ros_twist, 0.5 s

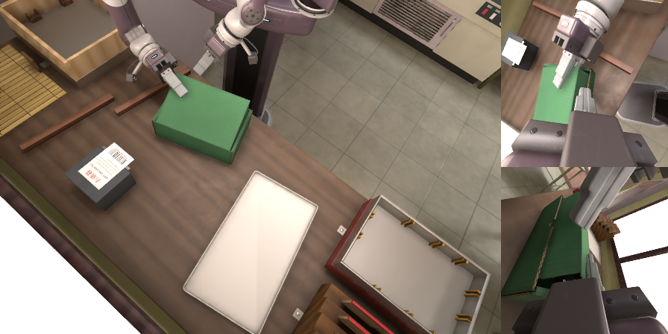R 402 -71 116, 45 86 -22, 33 7 94, 10. L 329 -47 153, 32 -47 -82, -93 2 -37, 0. Base. Camera 874 198 795, -43 -2 -90, -32 94 13

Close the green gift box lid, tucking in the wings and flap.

right_twist: {linear: {x: 0.001, y: 0.000, z: 0.000}, angular: {x: 0.00, y: 0.00, z: 0.00}}
right_gripper: {position: 0.000}
left_twist: {linear: {x: 0.102, y: 0.034, z: -0.004}, angular: {x: 0.00, y: 0.00, z: 0.00}}
left_gripper: {position: 0.000}
cmd_vel: {linear: {x: 0.000, y: 0.000}, angular: {z: 0.000}}
